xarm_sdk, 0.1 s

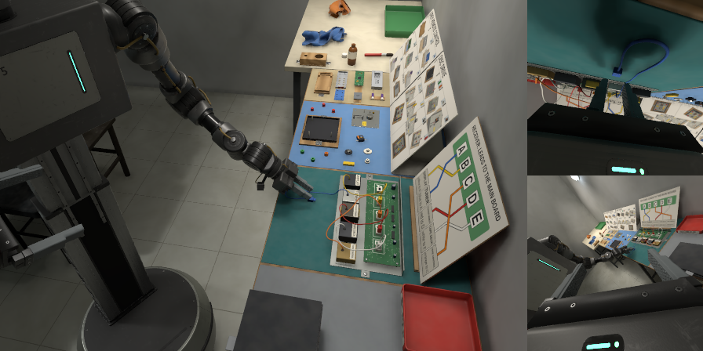R 463 -131 1359, -5 96 -26, 92 -5 -39, 110. L 412 544 840, 67 41 -62, -52 85 0, 27. Base. Camera 989 -196 1779, -53 51 -68, 72 70 -5
right.set_servo_cartesian([463.4, -131.2, 1359.5, -123.6, -62.1, 33.7])
right.set_gripper_position(850)
left.set_servo_cartesian([411.5, 544.0, 839.9, 179.9, 51.9, -148.7])
left.set_gripper_position(207)
base.move(0.0, 0.0, 0.0)

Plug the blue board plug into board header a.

right.set_servo_cartesian([463.7, -130.9, 1359.3, -123.6, -62.1, 33.7])
left.set_servo_cartesian([414.1, 545.2, 825.0, 179.9, 51.8, -148.7])
